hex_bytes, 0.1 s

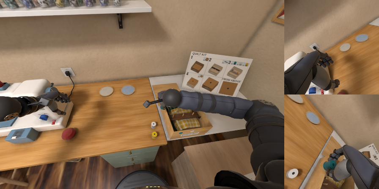R 123 507 373, 20 98 4, -15 -1 99, 22, tips 15 29 124, 24 65 125, 6 66 125, -10 43 56, -22 42 51. L -382 432 310, 12 98 15, 13 14 -98, 54, tips 15 -12 125, 21 -81 125, 4 -81 125, -13 -82 122, -28 -84 109. Base. Head -8 48. Camera 658, 0 74 67, 100 0 0

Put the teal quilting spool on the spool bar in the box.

738774848800800800EC58008008008008008008008008008008008008008008008008008008008008006F3800800800800800800800800800800800800800800800800800800800800
